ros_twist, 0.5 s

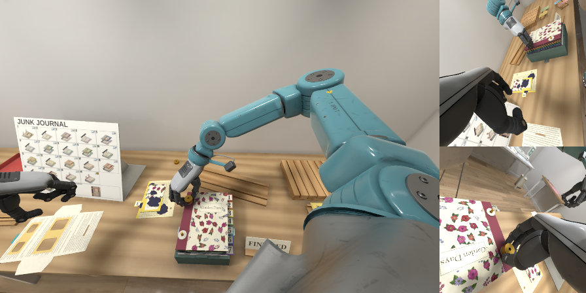R 400 -171 120, 0 -1 -100, 16 99 -1, 17, tips 14 31 124, 24 64 125, 6 63 125. L 548 101 203, 0 0 -100, -1 100 0, 20, tips 17 -22 106, 17 -71 108, 6 -43 74. Base. Head -43 40. Camera 135 -58 558, 56 -52 -64, -68 -73 0

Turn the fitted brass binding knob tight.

right_twist: {linear: {x: -0.003, y: 0.001, z: 0.000}, angular: {x: 0.00, y: -0.01, z: -1.27}}
right_gripper: {position: 0.003}
right_thumb: {thumb_x: 0.000, thumb_y: 0.000, thumb_z: 0.000}
right_index: {index_x: 0.000, index_y: 0.000, index_z: 0.000}
right_middle: {middle_x: 0.000, middle_y: 0.000, middle_z: 0.000}
left_twist: {linear: {x: 0.000, y: 0.000, z: 0.000}, angular: {x: 0.00, y: 0.00, z: 0.00}}
left_gripper: {position: 0.020}
left_thumb: {thumb_x: 0.000, thumb_y: 0.000, thumb_z: 0.000}
left_index: {index_x: 0.000, index_y: 0.000, index_z: 0.000}
left_middle: {middle_x: 0.000, middle_y: 0.000, middle_z: 0.000}
cmd_vel: {linear: {x: 0.000, y: 0.000}, angular: {z: 0.000}}
head: {pan: 0.00, tilt: 0.00}
